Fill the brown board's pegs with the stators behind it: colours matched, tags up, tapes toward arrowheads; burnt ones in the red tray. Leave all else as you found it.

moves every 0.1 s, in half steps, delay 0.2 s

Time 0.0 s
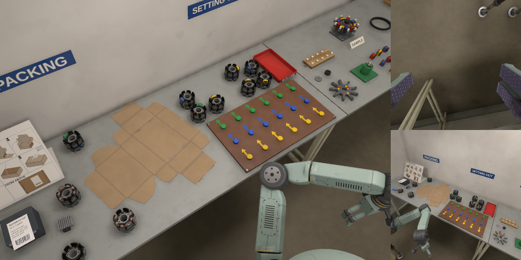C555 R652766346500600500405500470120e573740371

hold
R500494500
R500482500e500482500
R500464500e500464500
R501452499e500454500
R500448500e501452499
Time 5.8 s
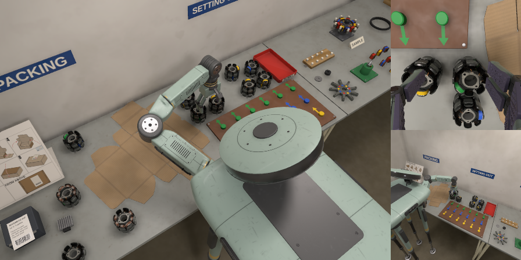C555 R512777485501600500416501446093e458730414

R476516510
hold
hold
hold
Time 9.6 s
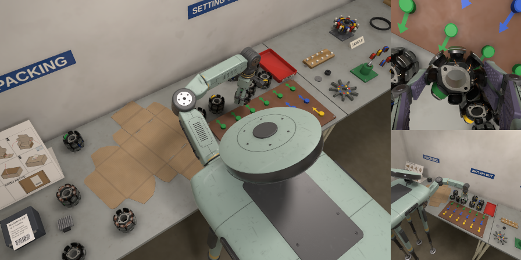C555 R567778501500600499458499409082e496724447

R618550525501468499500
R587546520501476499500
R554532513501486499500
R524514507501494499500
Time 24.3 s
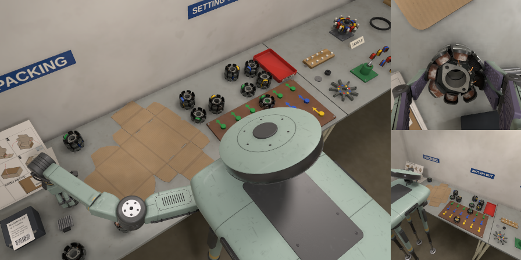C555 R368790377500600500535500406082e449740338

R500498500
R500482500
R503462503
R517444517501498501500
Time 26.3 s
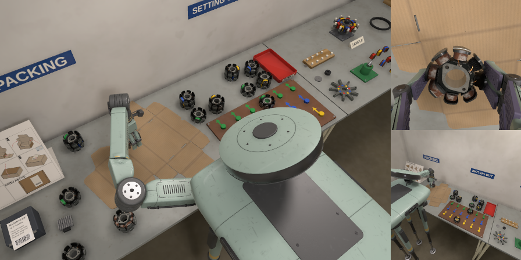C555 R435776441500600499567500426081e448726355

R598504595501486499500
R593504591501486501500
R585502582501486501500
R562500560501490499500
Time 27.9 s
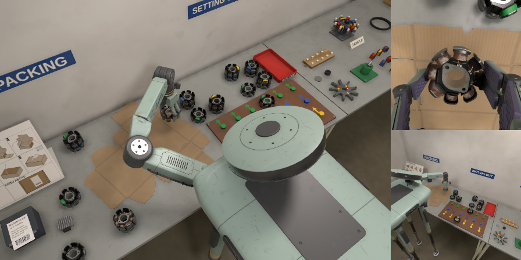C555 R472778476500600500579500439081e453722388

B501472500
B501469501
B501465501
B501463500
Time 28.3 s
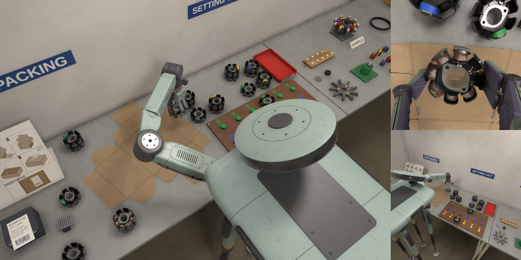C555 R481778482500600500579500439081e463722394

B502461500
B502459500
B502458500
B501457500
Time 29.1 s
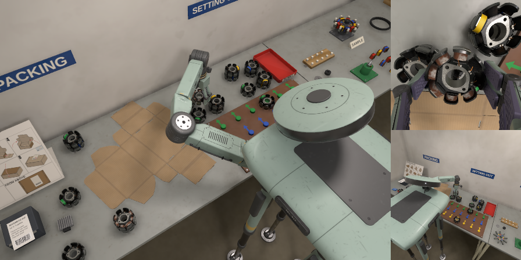C555 R508778502500600500580500439081e488722412

B501459501
B502461501
B502464500
B501468500
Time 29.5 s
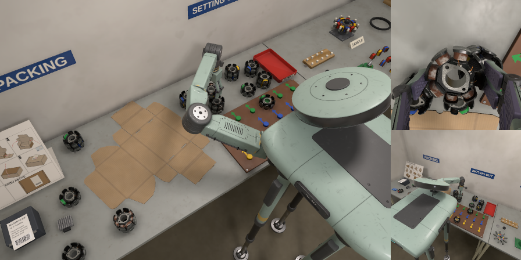C555 R525778513500600500580500440081e506722425

B501471500
B501474500
B501478500
B500482500
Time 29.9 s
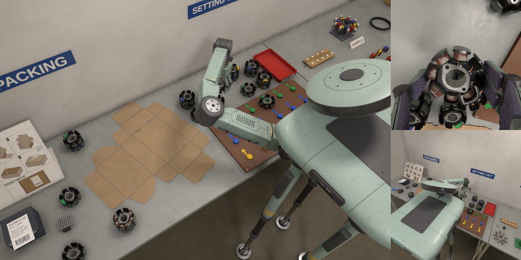C555 R535778521500600500580500439081e517722433

B500487500
B500491500
B501495500
hold
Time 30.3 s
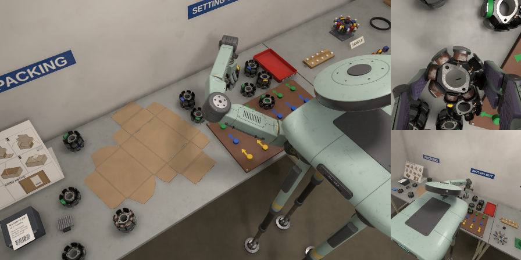C555 R540778525500600500580500440081e522722436

hold
hold
hold
R501498501
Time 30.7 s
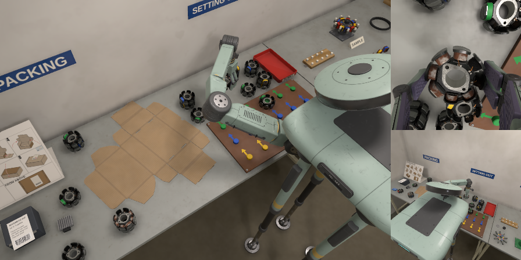C555 R540778525500600500580500440081e522722437

R511496511500498500500
R526494525500496500500
R549492545500492500500
R569492564500490500500
R579492574501488501500
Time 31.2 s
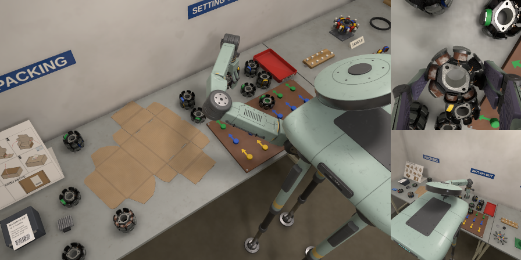C555 R543778528500600500580500441081e523721440

R583490578501486501500
R582492577501486501500
R582494577501488499500
R583496578501488499500
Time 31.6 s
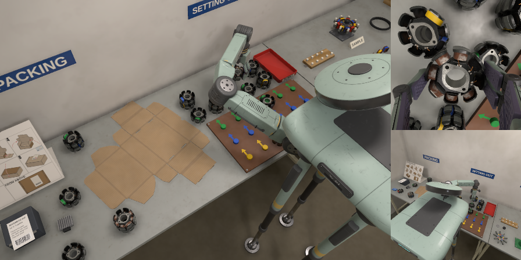C555 R561777545499600499586500450081e533719463

R585496579503486500500
R583498578501486501500
R585502579501488501500
R583510578503488500500
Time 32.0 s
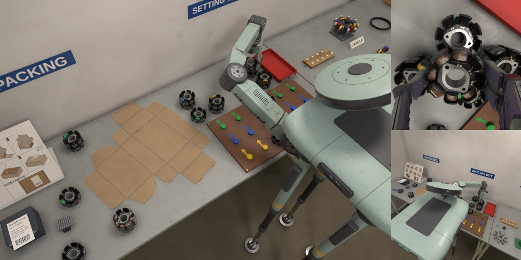C555 R577776560500600499590500457081e543720477

R583518578503488500500
R580534575503486500500
R576548571503488500500
R555544553503492500500
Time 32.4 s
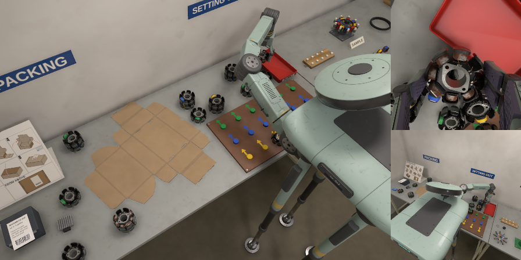C555 R598780579500600499594500467081e566726498

R533530535501494501500
R514512517
hold
hold
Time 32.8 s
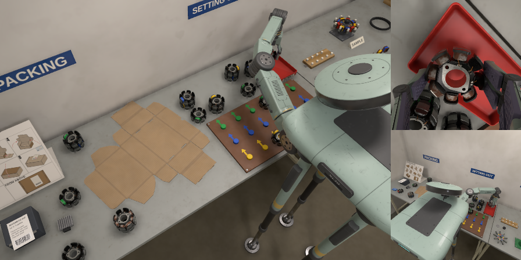C555 R608788589499600500596501473081e578732505

hold
hold
hold
R499518499
R497538497
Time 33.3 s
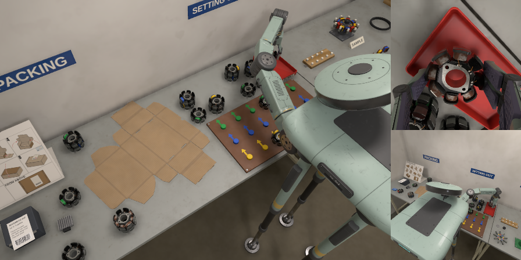C555 R608788589499600500596501473081e578732504

R496546499
R499532501
R501516499
R501504499
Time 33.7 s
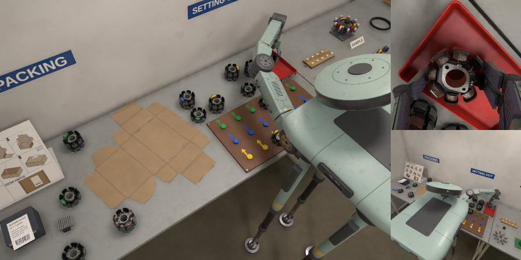C555 R608796589499600500596501473081e576735505

hold
R500500500500500500500
R500502500500500500511
hold
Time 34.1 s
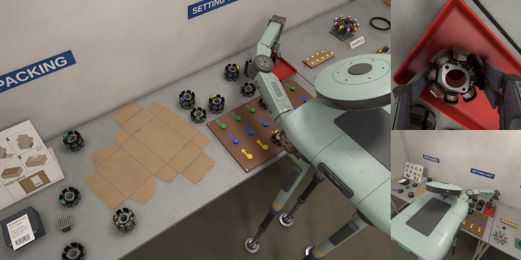C555 R608797589500600500596500473081e575736505

hold
hold
hold
hold
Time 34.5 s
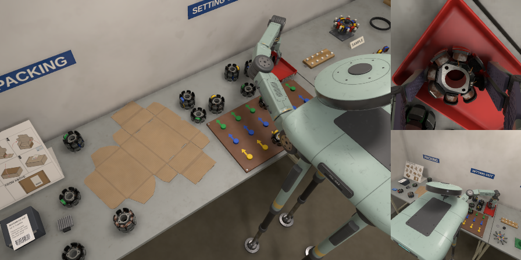C555 R608798589500600500596500473092e575736505

R500496500
R500480500
R500462500
R500442500
R499432499
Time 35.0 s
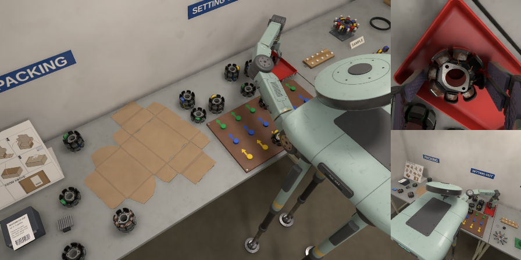C555 R608796589500600500596500473092e576735505

R489438489500496500500
R478458476500490500500
R471480472500488500500
R473496474500488500500
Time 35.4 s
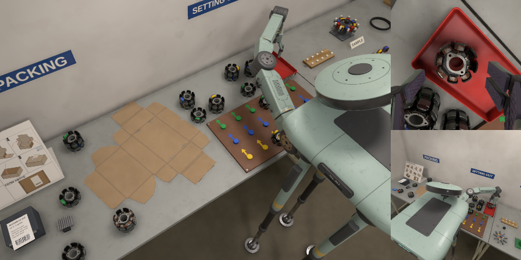C555 R606782587500600500597500475092e574727502

R483502483
hold
hold
hold
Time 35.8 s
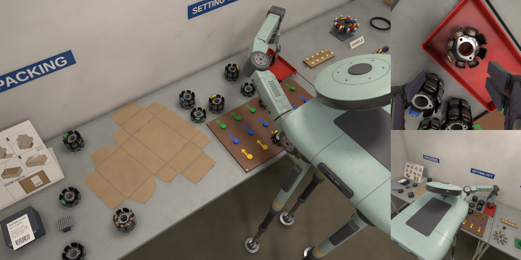C555 R602780583500600501598501482092e568726499

B500503500
B500510500
B500519500
B500527500
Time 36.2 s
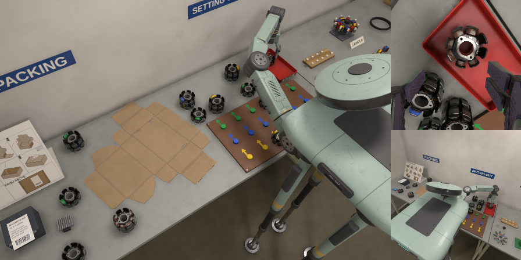C555 R601780582500600500598500482092e567726498

B500531500
B500532499
B500528499
B500522500
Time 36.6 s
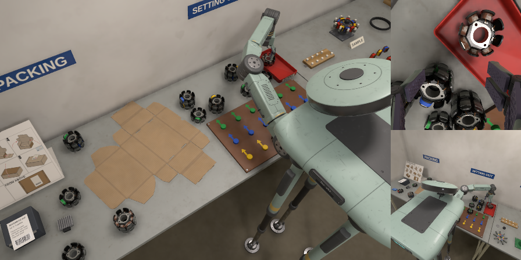C555 R593780577500600500598500482092e559726493

B500512500
hold
hold
hold
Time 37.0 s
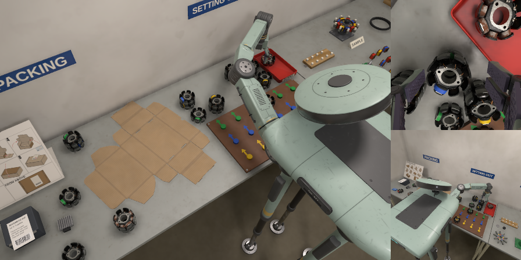C555 R585780571500600501598500482092e551726488

hold
hold
hold
R491502492500496500500
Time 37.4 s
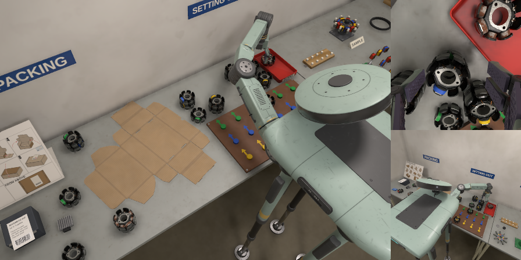C555 R585780572500600500598500482092e552726488

R483504483500492500500
R479506482500490500500
R481508485499492499500
R490506490
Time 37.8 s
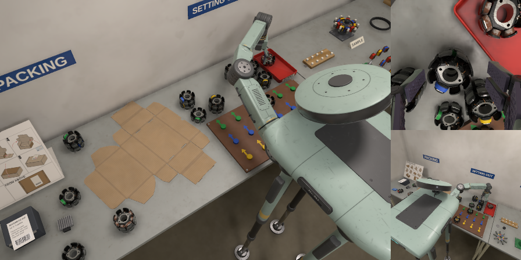C555 R583781569500600501599500485092e547725486

R496502496500498500500
hold
hold
R501518501
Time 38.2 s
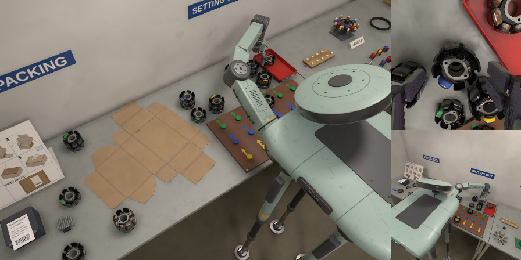C555 R581782568500600500599500488092e546725484

R503538500
R501542499
R501532499
R500518500
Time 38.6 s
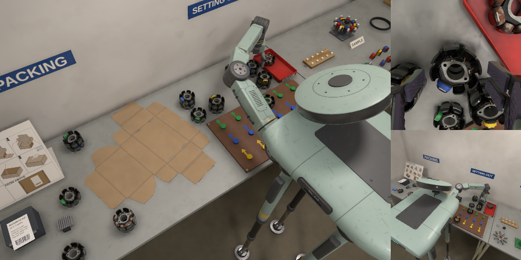C555 R581787568500600500599500488092e545728485

hold
hold
hold
R500500500500500500479
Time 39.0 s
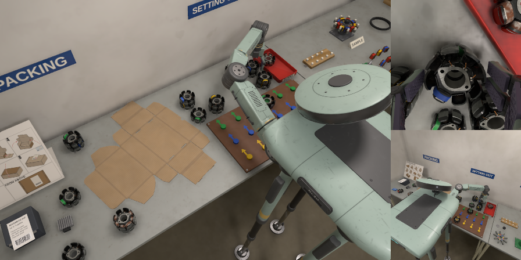C555 R581790567500600500599500488093e544729485

hold
hold
hold
hold
hold
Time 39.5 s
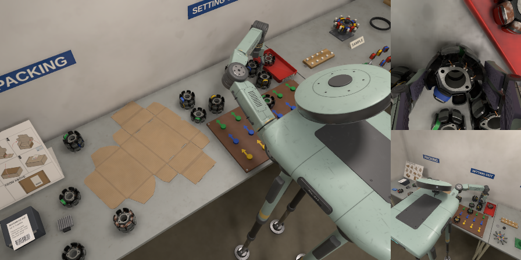C555 R581790567500600500599500488082e544729485

hold
hold
R501490499
R501472499
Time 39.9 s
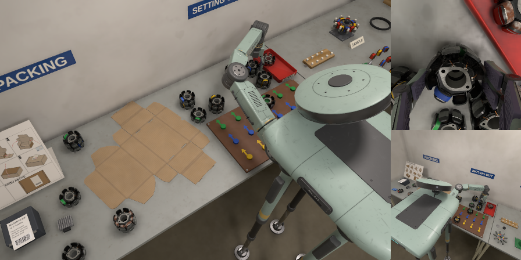C555 R581790567500600500599500488081e544729485

R501452499
R504442496500504500500
R521452481500518500500
R546470461500536500500
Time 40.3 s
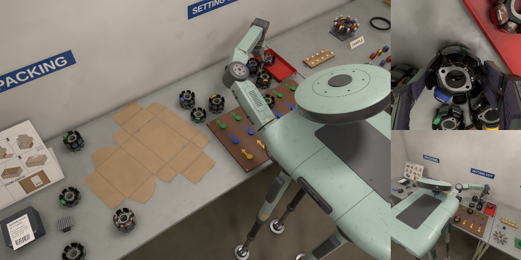C555 R581785567500600500599500489081e545727484

R571484438500556500500
R588488424499570501500
R598490417499578501500
R601492414499580499500
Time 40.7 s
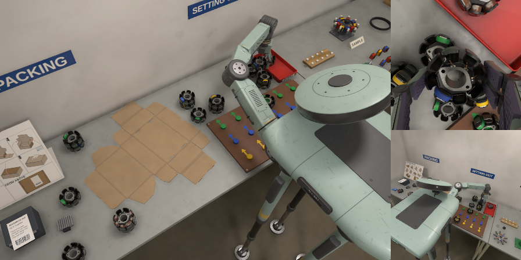C555 R591778559500600501593500463081e543722482

R603494411499580499500
R603496411499582499500
R601504414497580500500
R601514414497580500500
